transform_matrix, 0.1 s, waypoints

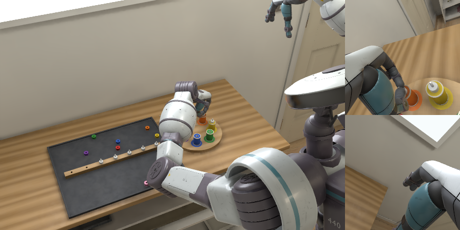R 692 -400 531, 0 0 -100, 99 -14 0, 119, tips 21 -14 152, 30 130 154, 6 130 155. L 824 -148 71, 3 -7 -100, -49 87 -7, 0, tips 24 -48 131, 28 -68 134, 9 -55 80. Camera -356 694 1272, 66 -38 -64, -49 -87 1
right matrix: 0.138 0.990 0.003 0.692 0.990 -0.138 -0.001 -0.400 -0.001 0.003 -1.000 0.531; gripper: 0.119; thumb: 0.021 -0.014 0.152; index: 0.030 0.130 0.154; middle: 0.006 0.130 0.155
left matrix: -0.869 -0.495 0.028 0.824 -0.496 0.866 -0.070 -0.148 0.011 -0.075 -0.997 0.071; gripper: 0.000; thumb: 0.024 -0.048 0.131; index: 0.028 -0.068 0.134; middle: 0.009 -0.055 0.080

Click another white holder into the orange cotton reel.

right matrix: 0.148 0.989 0.002 0.695 0.989 -0.148 -0.001 -0.400 0.000 0.002 -1.000 0.531
left matrix: -0.867 -0.498 0.034 0.824 -0.499 0.865 -0.052 -0.147 -0.003 -0.062 -0.998 0.060; thumb: 0.025 -0.053 0.130; index: 0.029 -0.062 0.132; middle: 0.009 -0.055 0.079
